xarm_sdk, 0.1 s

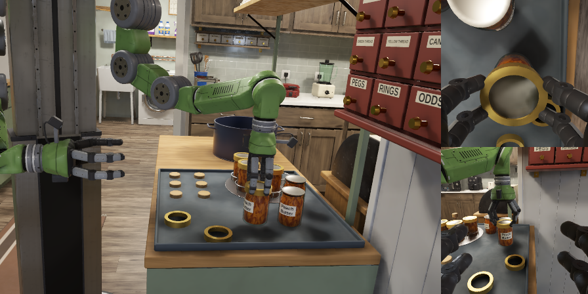R 445 35 230, 32 95 0, 95 -32 0, 98, tips 18 -57 147, 18 57 146, -18 57 146, -18 -58 147. L 517 389 132, 0 0 -100, 83 -56 0, 56, tips 19 35 146, 18 -37 146, -18 -35 146, -18 34 146. Base. Camera 1211 -228 485, -79 55 -27, 56 83 7
right.set_servo_cartesian([444.5, 34.8, 230.1, 170.8, -89.9, 80.8])
right.set_gripper_position(662)
right.move_thumb(18.2, -57.3, 146.7)
right.move_index(18.4, 56.9, 146.5)
right.move_middle(-18.4, 56.9, 146.3)
right.move_ring(-18.4, -57.6, 146.8)
left.set_servo_cartesian([516.8, 388.8, 132.3, 179.7, 0.0, 56.2])
left.set_gripper_position(378)
left.move_thumb(19.0, 35.2, 146.0)
left.move_index(18.4, -36.9, 146.4)
left.move_middle(-18.4, -34.9, 146.3)
left.move_ring(-18.4, 33.7, 146.0)
base.move(0.0, 0.0, 0.0)

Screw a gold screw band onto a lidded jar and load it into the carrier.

right.set_servo_cartesian([444.0, 34.5, 230.1, 108.7, -90.0, 142.9])
right.set_gripper_position(664)
right.move_thumb(18.3, -57.5, 146.6)
right.move_index(18.4, 57.3, 146.4)
right.move_middle(-18.4, 57.3, 146.2)
right.move_ring(-18.4, -57.9, 146.7)
left.set_servo_cartesian([515.8, 384.3, 148.2, 179.8, 0.1, 80.7])
left.set_gripper_position(280)
left.move_thumb(18.4, 8.9, 138.5)
left.move_index(21.4, 2.1, 133.4)
left.move_middle(-15.4, 3.1, 132.3)
left.move_ring(-15.4, -3.3, 132.0)
base.move(0.1, 0.0, 0.0)
